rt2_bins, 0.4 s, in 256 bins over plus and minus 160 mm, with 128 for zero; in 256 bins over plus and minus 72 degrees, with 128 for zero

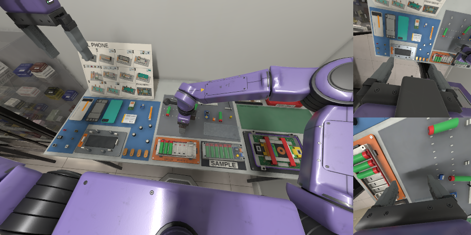R 406 7 864, 0 0 -100, 99 -11 0, 78. L 406 347 1199, 0 0 -100, 0 -100 0, 94. Base. Head 7 58. Camera 119 9 1382, 53 7 -85, 12 -99 0

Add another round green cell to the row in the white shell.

0 203 96 126 129 128 115 44 128 128 128 128 128 128 0 128 128 128 128 128
